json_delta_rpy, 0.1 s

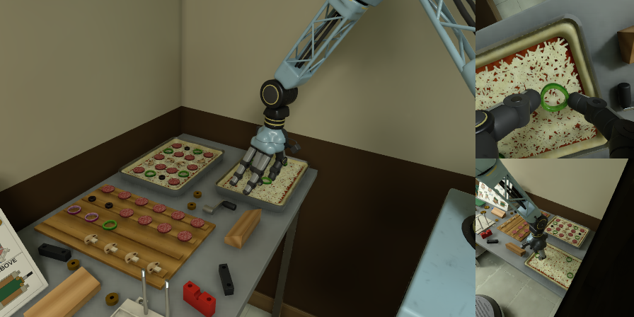R 649 -260 962, 1 2 -100, 20 98 2, 30, tips 0 -29 175, 30 111 168, 0 25 178, -30 111 168. Camera 175 573 1515, 51 -72 -46, -79 -61 8

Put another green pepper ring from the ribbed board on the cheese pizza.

{"arm": {"position": {"x": -5.0, "y": -15.6, "z": -3.4}, "rotation": {"roll": 0.2, "pitch": 0.0, "yaw": 0.1}, "grip": 0.10}}
